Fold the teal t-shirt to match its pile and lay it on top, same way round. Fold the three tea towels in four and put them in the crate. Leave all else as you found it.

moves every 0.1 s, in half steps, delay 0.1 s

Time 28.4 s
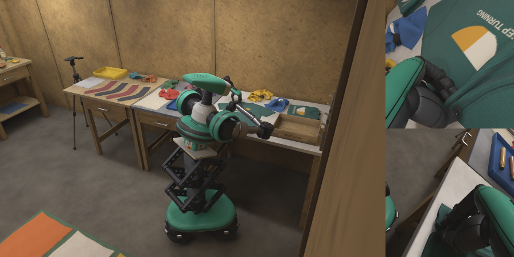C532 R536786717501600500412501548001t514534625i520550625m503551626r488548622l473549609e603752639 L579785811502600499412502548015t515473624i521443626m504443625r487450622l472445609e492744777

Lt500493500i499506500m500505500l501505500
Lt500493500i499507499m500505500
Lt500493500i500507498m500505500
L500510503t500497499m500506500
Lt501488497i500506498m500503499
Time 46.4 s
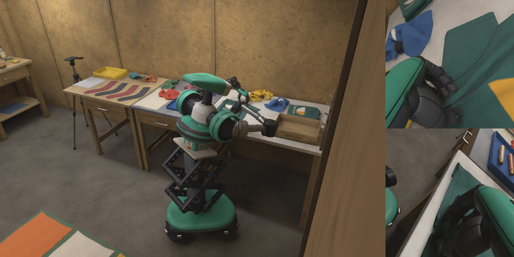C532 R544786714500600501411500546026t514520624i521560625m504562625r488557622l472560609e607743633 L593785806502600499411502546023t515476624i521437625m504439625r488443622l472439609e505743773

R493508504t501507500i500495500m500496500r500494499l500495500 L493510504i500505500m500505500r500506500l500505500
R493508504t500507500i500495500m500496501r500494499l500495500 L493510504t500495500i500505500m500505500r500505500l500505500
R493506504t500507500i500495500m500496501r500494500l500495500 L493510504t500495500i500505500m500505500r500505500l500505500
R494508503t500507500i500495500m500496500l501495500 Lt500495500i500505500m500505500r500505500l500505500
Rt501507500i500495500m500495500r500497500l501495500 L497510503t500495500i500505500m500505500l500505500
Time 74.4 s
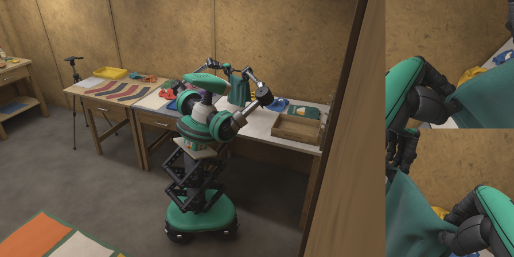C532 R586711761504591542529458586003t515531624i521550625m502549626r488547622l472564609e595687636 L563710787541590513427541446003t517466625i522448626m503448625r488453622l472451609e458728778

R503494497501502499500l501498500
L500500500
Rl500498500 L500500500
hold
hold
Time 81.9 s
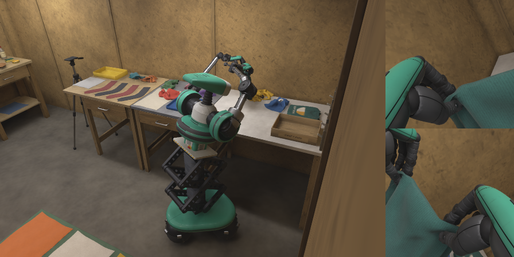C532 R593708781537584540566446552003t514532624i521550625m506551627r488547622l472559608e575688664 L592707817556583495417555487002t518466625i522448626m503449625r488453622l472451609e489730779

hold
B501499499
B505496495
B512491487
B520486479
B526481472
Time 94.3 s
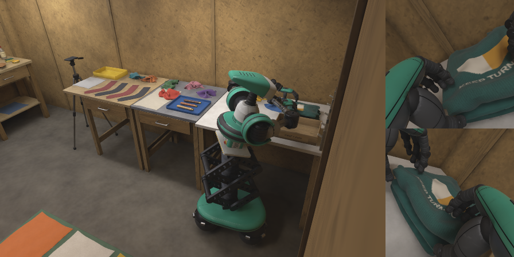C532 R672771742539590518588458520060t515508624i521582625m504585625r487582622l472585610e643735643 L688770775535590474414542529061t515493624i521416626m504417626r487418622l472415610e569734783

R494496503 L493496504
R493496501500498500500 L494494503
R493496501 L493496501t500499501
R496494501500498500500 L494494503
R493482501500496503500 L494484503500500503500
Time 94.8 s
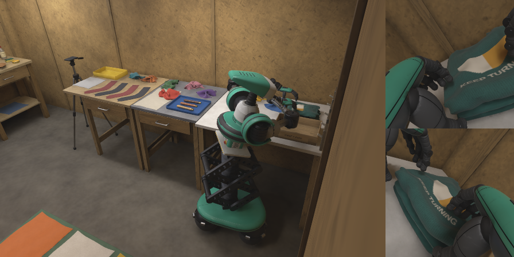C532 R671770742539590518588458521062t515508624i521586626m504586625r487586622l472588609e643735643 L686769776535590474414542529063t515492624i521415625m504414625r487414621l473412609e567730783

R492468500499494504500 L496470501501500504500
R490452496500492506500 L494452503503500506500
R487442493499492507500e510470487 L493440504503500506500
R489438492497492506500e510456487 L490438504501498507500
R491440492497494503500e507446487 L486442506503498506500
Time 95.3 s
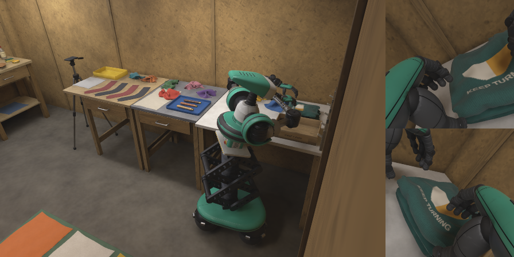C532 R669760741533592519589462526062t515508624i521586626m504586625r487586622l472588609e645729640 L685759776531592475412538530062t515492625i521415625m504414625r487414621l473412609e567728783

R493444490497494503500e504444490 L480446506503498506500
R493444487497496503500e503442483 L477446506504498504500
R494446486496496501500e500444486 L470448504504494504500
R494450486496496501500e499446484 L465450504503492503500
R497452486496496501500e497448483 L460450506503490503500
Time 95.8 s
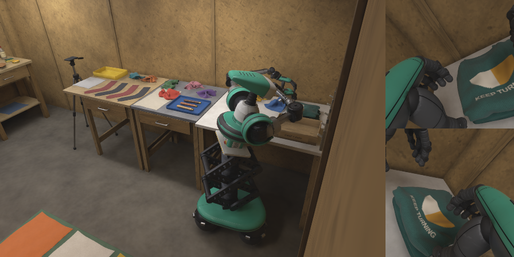C532 R667746739531593518588465531062t515508624i521586626m504586625r487586622l472588609e645714637 L679746778528594479410533528062t515492625i521415625m504414625r487414621l473412609e561712781

R499452484496498504500e493446487 L455454506506488503500
R499452484497498503500e491446483 L449456506506486503500e443454475
R499454482496498501500e490448482 L442458504507484501500e439460470
R500460480496498501500e490452482 L438462506507482501500e435464466
R503460480496498501500e489454480 L435460506507482501500e431468462
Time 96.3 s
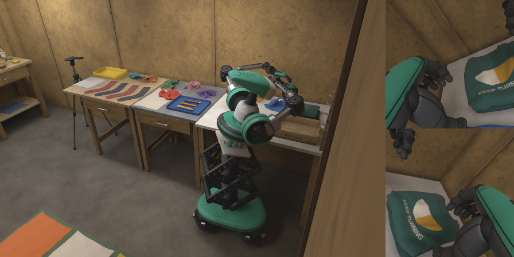C532 R667735734529595515588468534062t515508624i521586626m504586625r487586622l472588609e643701633 L666735780529595487407531518062t515492625i521415625m504414625r487414621l473412609e547700774

R504464479496498501500e494466480 L429464506507480501500e428472456
R506468477496498501500e499480482 L428470504507480501500e429482452
R504474482e499482484 L439476504507482501500e438494461
R506484486497500500500e497484489 L453484502506488500500e455506475
R504490493e496486493 L475490503503494500500e476506487
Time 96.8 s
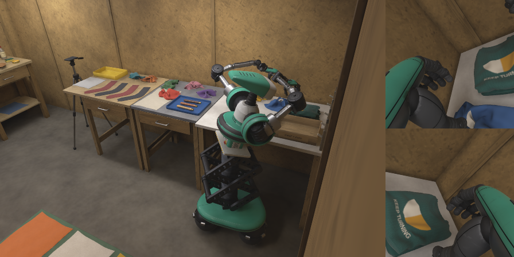C532 R668727729528595513588470536062t515508624i521586626m504586625r487586622l472588609e642695628 L650727781530595498405530504062t515492625i521415625m504414625r487414621l473412609e530697764

L490498501e493502496
Le501502501
hold
hold
B499500501
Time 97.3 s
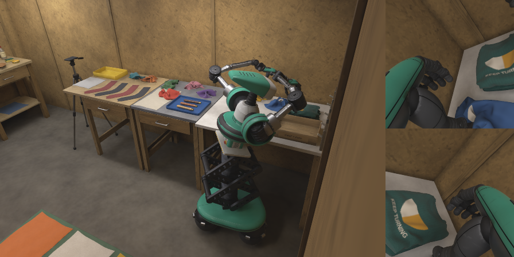C532 R668727728528595512588470537062t515508624i521586626m504586625r487586622l472588609e642694628 L648727781530595499405530503062t515492625i521415625m504414625r487414621l473412609e529698763

B491500509
B477499523
R492496500 B462498539
B450497552
B443496559
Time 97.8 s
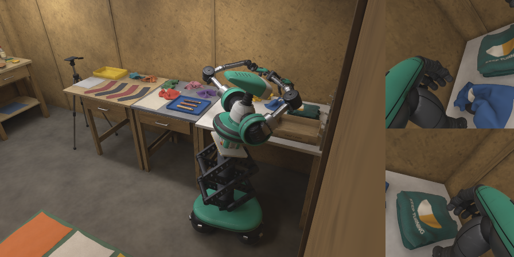C532 R647727737526595514584470545062t515508624i521586626m504586625r487586622l472588609e631694634 L622727787530595502405530493062t515492625i521415625m504414625r487414621l473412609e505697758

B443496558
B450497551
B462498540
B478499524
hold
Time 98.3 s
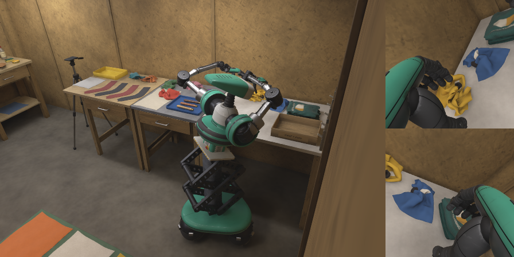C532 R609726745525595518576469558062t515508624i521586626m504586625r487586622l472588609e611694641 L576726791530595507407531478062t515492625i521415625m504414625r487414621l473412609e468698744

B498501502
B499502502
B498503503
B497503503
B497504504
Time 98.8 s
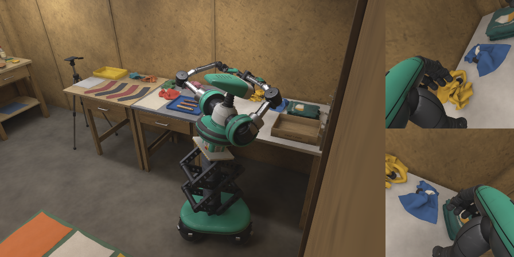C532 R608726747524595519575470559062t515508624i521586626m504586625r487586622l472588609e610694643 L574726792530595507407531477062t515492625i521415625m504414625r487414621l473412609e465698744

B497505505
B496506506
B495507507
B495508508
B495508509
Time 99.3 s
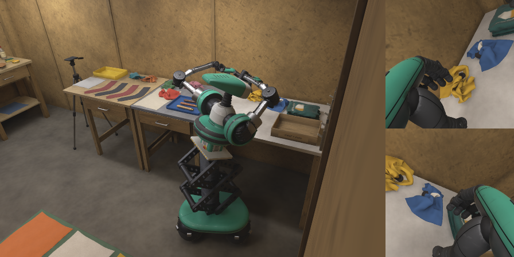C532 R603726751523595519574470560062t515508624i521586626m504586625r487586622l472588609e606694647 L568727795529595508408530475062t515492625i521415625m504414625r487414621l473412609e460698744

B494508509
B494508510
B493509510
B493509510
B493509510
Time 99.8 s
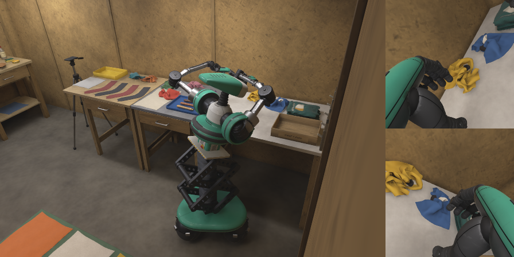C532 R594727756523595520572470563062t515508624i521586626m504586625r487586622l472588609e601694653 L558727800529595509409530472062t515492625i521415625m504414625r487414621l473412609e452698745

B494509510
B494509510
B493509510
B493509510
B494509509
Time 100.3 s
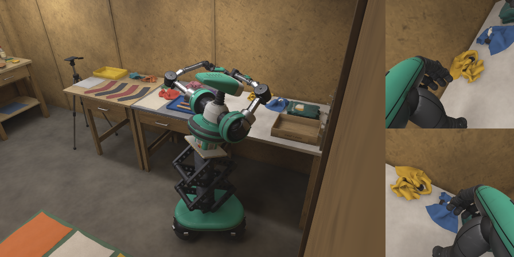C532 R585727762522595521569470565062t515508624i521586626m504586625r487586622l472588609e596694658 L548727804529595510410530469062t515492625i521415625m504414625r487414621l473412609e443698745

B495508509
B495507508
B495506507
B495506506
B496505506
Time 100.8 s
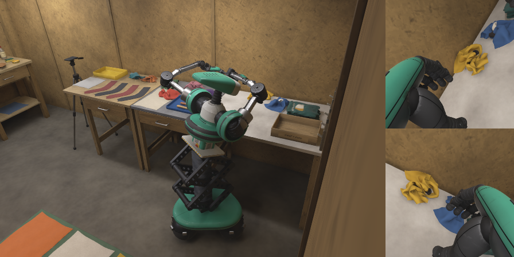C532 R578727766521595521568470567062t515508624i521586626m504586625r487586622l472588609e592694663 L539727807529595511411530467062t515492625i521415625m504414625r487414621l473412609e437698746

B497505505
B498504504
B498503503
hold
hold
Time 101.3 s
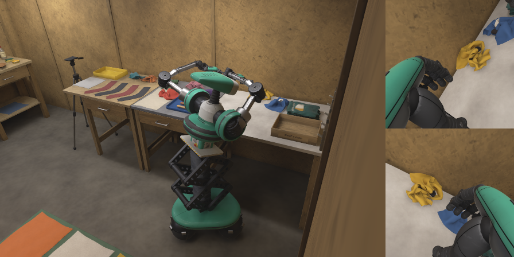C532 R575727768521595522567470568062t515508624i521586626m504586625r487586622l472588609e590694665 L535727808528595511411530465062t515492625i521415625m504414625r487414621l473412609e434698746

hold
hold
hold
hold
hold
hold
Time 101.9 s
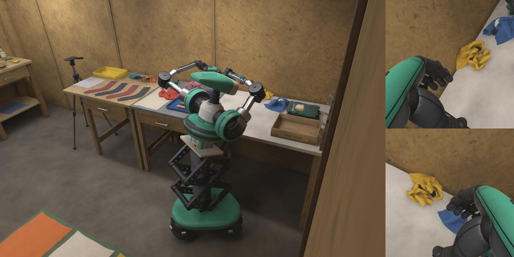C532 R575727767521595522567470568062t515508624i521586626m504586625r487586622l472588609e590694665 L535727808528595511411530465062t515492625i521415625m504414625r487414621l473412609e434698746

hold
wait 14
B493499504
B480498511
B463497519
B451495525
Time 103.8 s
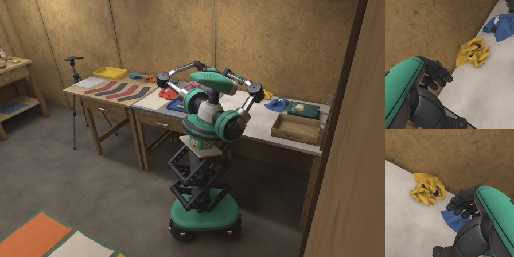C532 R567727766520596522565471570062t515508624i521586626m504586625r487586622l472588609e584694663 L527727806527596511412530463062t515492625i521415625m504414625r487414621l473412609e425698739

B444494529
B444494530
B451495527
B463496520
B479498511
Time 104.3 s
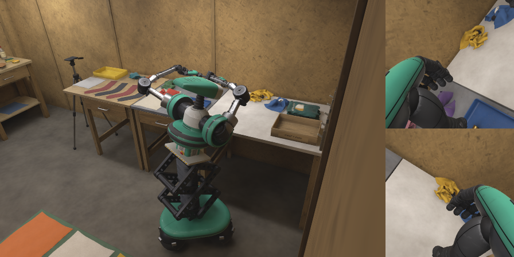C532 R534726755519595524558469575062t515508624i521586626m504586625r487586622l472588609e562694655 L490726790527595515416531455062t515492625i521415625m504414625r487414621l473412609e397698716

B492501506
B497506507
B495513512
B493520518
B491526525
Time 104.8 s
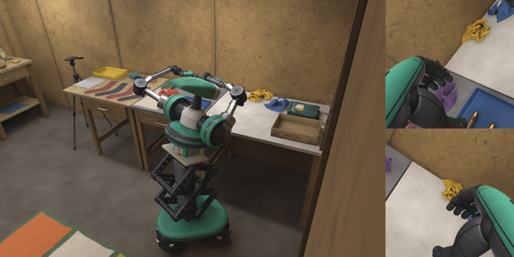C532 R525727759517595525555470578062t515508624i521586626m504586625r487586622l472588609e556694660 L480727793526595515418530452062t515492625i521415625m504414625r487414621l473412609e389698715

B488532530
B486537535
B485541539
B484544542
B482546544
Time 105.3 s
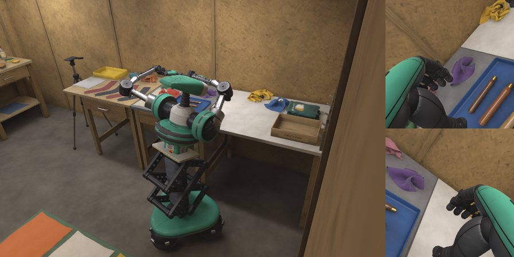C532 R491727774514595527545470584062t515508624i521586626m504586625r487586622l472588609e534694680 L442727802524595518425530442062t515492625i521415625m504414625r487414621l473412609e361698714

B481547546
B481548546
B482547545
B483545543
B484542540
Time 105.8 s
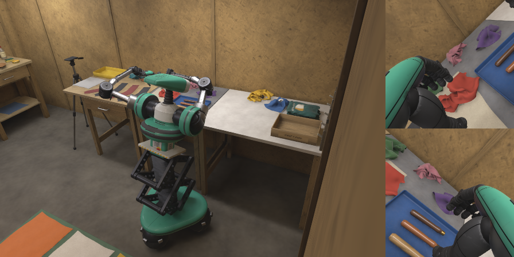C532 R445727788510595528531470590062t515508624i521586626m504586625r487586622l472588609e503694701 L392727808521595522435530430062t515492625i521415625m504414625r487414621l473412609e327698707

B486538536
B488533532
B490528527
B492522521
B494516515
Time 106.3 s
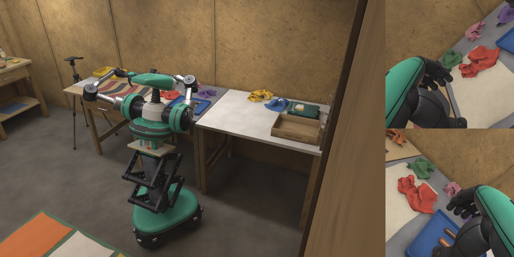C532 R414727793507595529521470593062t515508624i521586626m504586625r487586622l472588609e481694713 L359727807519595524443531424062t515492625i521415625m504414625r487414621l473412609e305698700

B497509509
hold
hold
hold
hold
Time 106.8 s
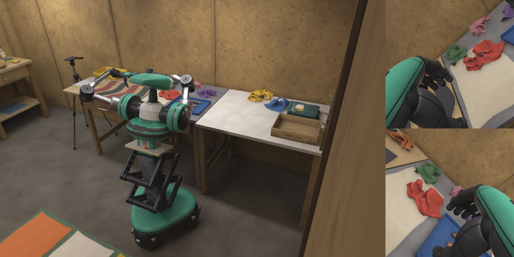C532 R410727793506595530520470593062t515508624i521586626m504586625r487586622l472588609e478694714 L355727806518595524444530423062t515492625i521415625m504414625r487414621l473412609e302698698

hold
hold
hold
hold
R517494491501504499500 L510494496500498500500
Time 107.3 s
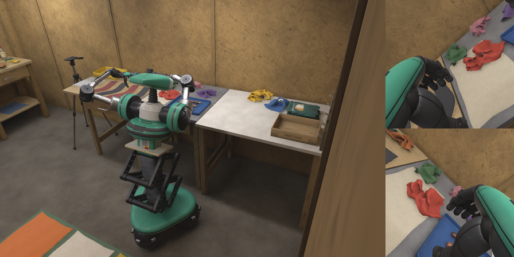C532 R410727793506595530520470593062t515508624i521586626m504586625r487586622l472588609e478694714 L355727806518595524444530423062t515492625i521415625m504414625r487414621l473412609e302698698

R532488482501506499500 L520488491503494500500e503496492
R556480472504512499500 L532480484504490499500e504494487
R572476464504514499500 L542474480504488499500e506490486
R580472459504516496500 L547472479504486499500e508484486
R579472457503516497500 L548474480506486497500e508482489
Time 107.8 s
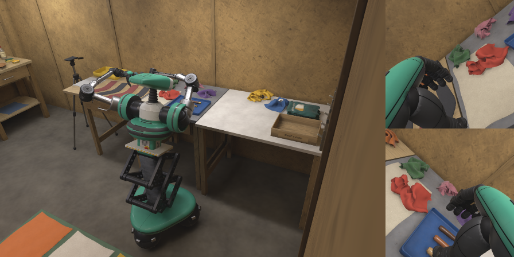C532 R424722786511594532528466590062t515508624i521586626m504586625r487586622l472588609e489690709 L363722803517594529451533419062t515492625i521415625m504414625r487414621l473412609e304695696

R578472459503518497500 L548474480506486497500e510482490
R579472460504518496500 L547472481506486497500e511480491
R580474459504518496500 L548474480504486499500e513480496
R582472460504516496500 L548472480504486499500e511482500
R579472460503516497500 L547472479506486497500e511482503
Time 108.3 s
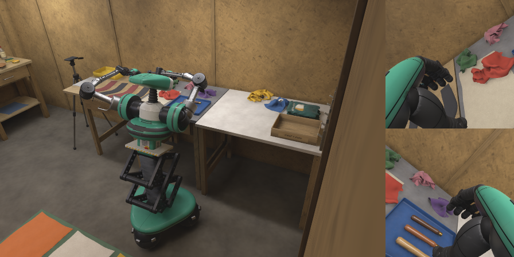C532 R445715776518592534540461583062t515508624i521586626m504586625r487586622l472588609e503687700 L375715798514593535462538416062t515492625i521415625m504414625r487414621l473412609e307690694

R579472460503518497500 L545474480506488497500e510482507
R578472459504518496500 L545474480506488497500e510482513
R579474460504518496500 L547474481506486497500e511482520
R581474462504516496500 L548474480504486499500e513482524
R581472462503516497500 L549472481506486500500e514480525
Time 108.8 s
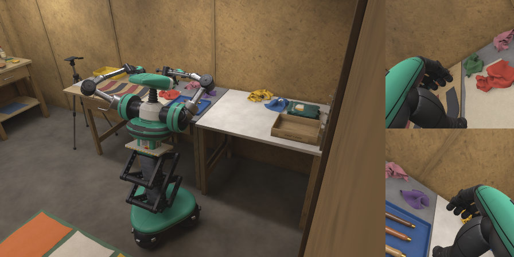C532 R465708766525590535551457574062t515508624i521586626m504586625r487586622l472588609e514686687 L387708793511591541473542414062t515492625i521415625m504414625r487414621l473412609e310685698

R579474460503516497500 L548472480507486499500e518478527
R579472460504518496500 L547472481506486497500e521474527
R579472460504518496500 L547474481506488497500e526470525
R579474460504518496500 L547474481504488499500e531466525
R579474460503516497500 L547474481504486499500e535464521
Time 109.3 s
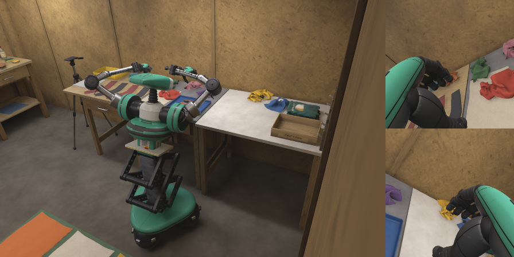C532 R486701756533588534560453564062t515508624i521586626m504586625r487586622l472588609e524688674 L399701789507588547484547413062t515492625i521415625m504414625r487414621l473412609e316678704

R576474460503516497500 L547474481506486497500e537464520
R564478467503514497500 L540478483504490499500e533472515
R547484476503510497500 L527482487504492499500e525480511
R523492489501506499500 L513492493501496499500
R507496496
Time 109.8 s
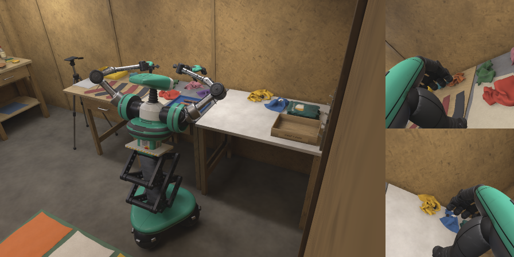C532 R500697749537587533565450557062t515508624i521586626m504586625r487586622l472588609e528690665 L407696785504586550493550414062t515492625i521415625m504414625r487414621l473412609e323671708

hold
L499500501
hold
hold
B500500502
B500501507
